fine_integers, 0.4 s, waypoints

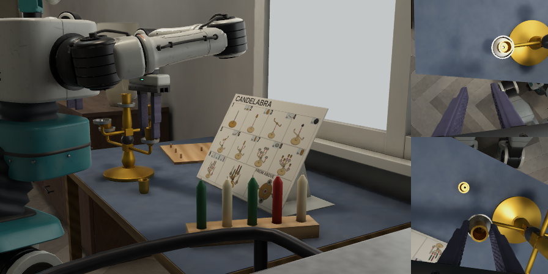R 384 -57 152, 0 1 -100, 13 99 1, 39. L 374 261 208, 0 0 -100, -19 -98 0, 44. Base. Camera -581 -980 401, 78 59 -19, 60 -80 0
38391,-5723,15153,-1988,-31343,-86,3932,37390,26052,20781,31278,-2924,17,4417,0,0,0

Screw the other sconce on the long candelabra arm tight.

38384,-5718,15150,11786,-29142,-28,3932,37391,26048,20763,31279,-2923,16,4417,6,0,4
